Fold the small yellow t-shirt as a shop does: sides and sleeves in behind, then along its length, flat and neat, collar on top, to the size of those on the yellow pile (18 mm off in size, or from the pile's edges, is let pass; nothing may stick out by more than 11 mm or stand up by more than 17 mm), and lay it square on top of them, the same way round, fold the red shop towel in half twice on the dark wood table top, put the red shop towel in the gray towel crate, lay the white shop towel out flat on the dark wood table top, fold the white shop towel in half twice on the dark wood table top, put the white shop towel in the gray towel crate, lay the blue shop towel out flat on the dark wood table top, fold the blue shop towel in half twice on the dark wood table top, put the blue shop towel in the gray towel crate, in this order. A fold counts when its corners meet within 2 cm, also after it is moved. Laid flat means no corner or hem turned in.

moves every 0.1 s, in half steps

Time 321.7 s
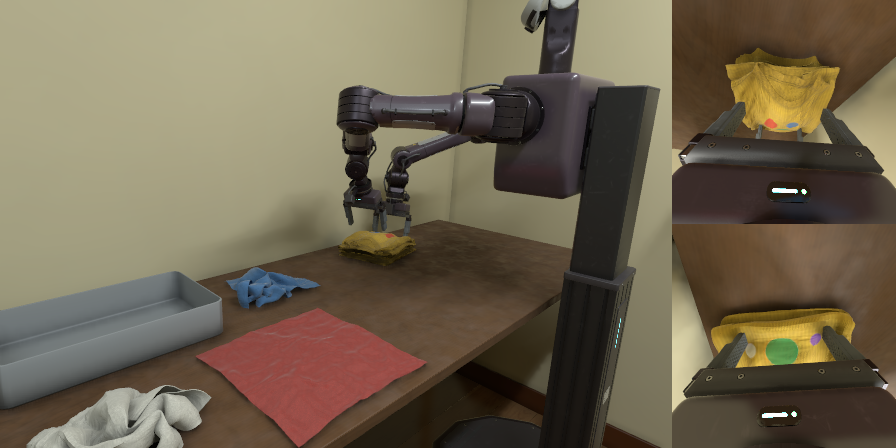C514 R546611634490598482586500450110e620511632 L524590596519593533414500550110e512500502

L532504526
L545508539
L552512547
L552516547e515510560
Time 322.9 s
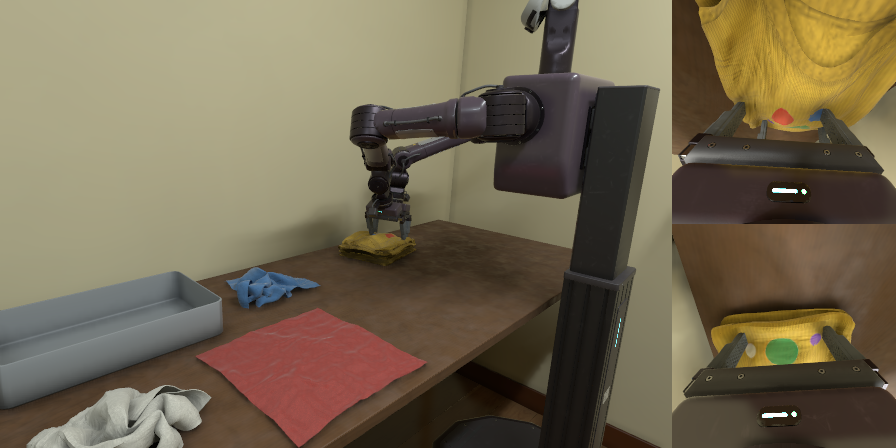C514 R546611634490598482586500450110e621511632 L543605616519593533414500550110e520509525

L488520475
L487512473
L487506473
L487502475
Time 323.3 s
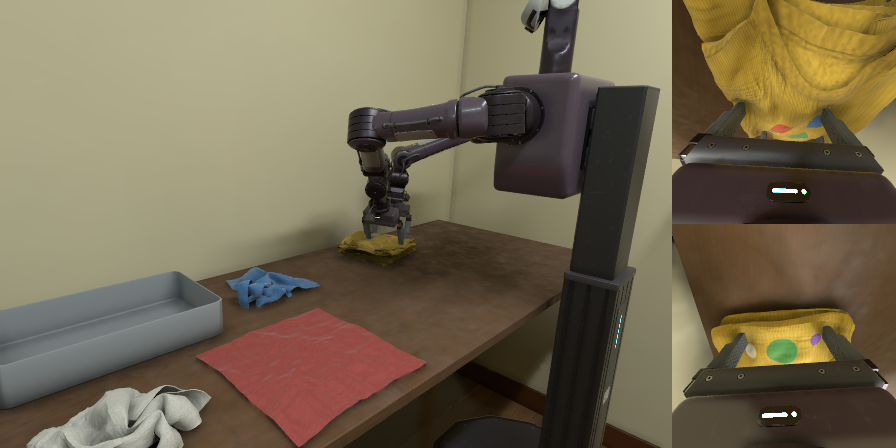C514 R546611634489598482586500450110e621511632 L540608611519592533414500550110e518511520

L487502473e493494482
L485500473e493492484
L485500473
L485502471
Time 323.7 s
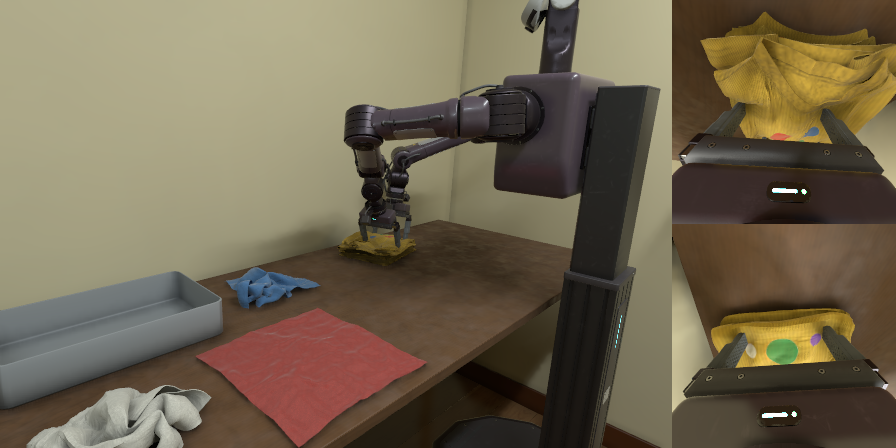C514 R546611634489598482586500450110e620511632 L536608605519592533414500550110e516509515

L484500468
L484500468
L484500468
L487500473
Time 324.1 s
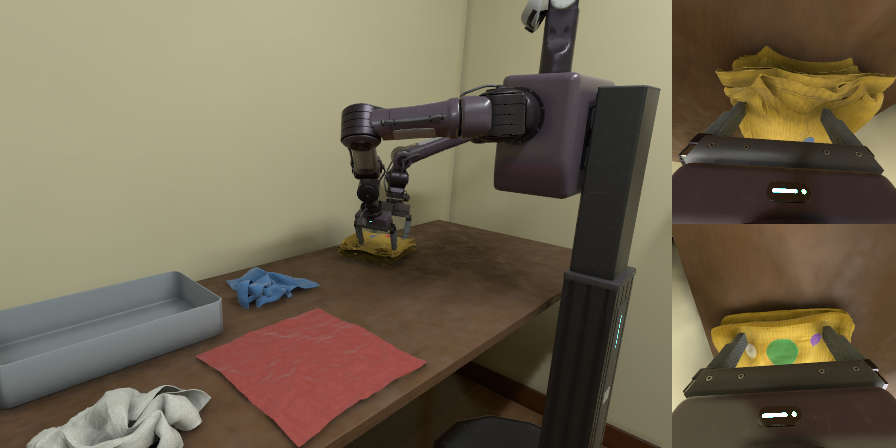C514 R546611634489598482586500450110e620511632 L533608599519592533414500550110e514509509

L491500482
L498500491
hold
hold
